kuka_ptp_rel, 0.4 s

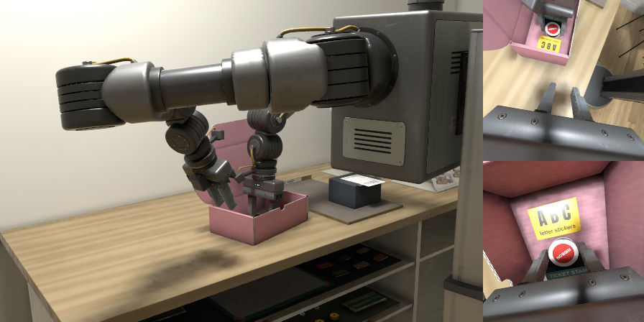R joints 89 4 -122 86 -53 2 -100, 506 -43 18, 0 9 -100, 100 5 0, 58. L joints 83 48 -95 124 -54 -2 75, 431 163 140, 2 -50 -87, -100 -4 0, 30. Torso joints 786. Base. Camera -383 914 492, 69 -69 -23, -71 -70 -3

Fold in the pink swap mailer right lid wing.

R: PTP_REL {A1 2.71, A2 0.84, A3 1.52, A4 3.10, A5 -1.72, A6 0.83, A7 1.84}
L: PTP_REL {A1 0.01, A2 0.05, A3 0.01, A4 0.19, A5 0.00, A6 -0.11, A7 0.09}
